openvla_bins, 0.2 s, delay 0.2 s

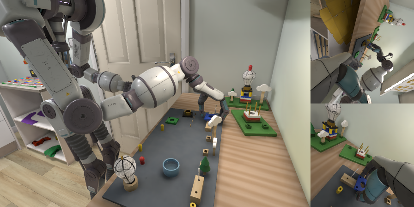R 262 55 752, 7 91 40, 91 11 -39, 48, tips 21 23 153, 30 91 155, 6 92 155. L -77 -94 907, 6 -27 -96, -64 -75 17, 119, tips 21 14 152, 30 -130 154, 6 -130 154. Base. Camera 415, -7 -91 -40

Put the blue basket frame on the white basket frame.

151 107 118 126 121 124 71 128 128 128 128 128 128 128 128 128 128 128 128 128 128 128 255 128 128 128 128 128 128 128 128 128 128 128 128
